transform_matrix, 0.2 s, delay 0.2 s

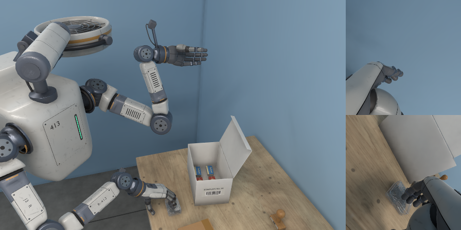R 378 114 32, 30 -5 -95, 53 84 12, 58, tips 15 10 125, 18 84 125, 4 84 125, -12 84 122, -28 86 109. L 366 451 545, 95 31 8, 26 -88 40, 96, tips 15 12 123, 21 -106 124, 4 -106 125, -13 -107 122, -28 -104 102. Camera 733 -409 891, -41 72 -56, 87 50 0
right matrix: -0.793 0.533 0.295 0.378 0.545 0.837 -0.049 0.114 -0.273 0.122 -0.954 0.032; gripper: 0.058; thumb: 0.015 0.010 0.125; index: 0.018 0.084 0.125; middle: 0.004 0.084 0.125; ring: -0.012 0.084 0.122; little: -0.028 0.086 0.109
left matrix: -0.195 0.260 0.946 0.366 0.358 -0.879 0.315 0.451 0.913 0.400 0.078 0.545; gripper: 0.096; thumb: 0.015 0.012 0.123; index: 0.021 -0.106 0.124; middle: 0.004 -0.106 0.125; ring: -0.013 -0.107 0.122; little: -0.028 -0.104 0.102

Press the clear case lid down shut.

right matrix: -0.796 0.541 0.271 0.380 0.540 0.837 -0.082 0.113 -0.271 0.081 -0.959 0.045; index: 0.022 0.083 0.125; middle: 0.004 0.083 0.125; little: -0.027 0.086 0.109
left matrix: -0.193 0.260 0.946 0.368 0.359 -0.879 0.315 0.452 0.913 0.401 0.076 0.544
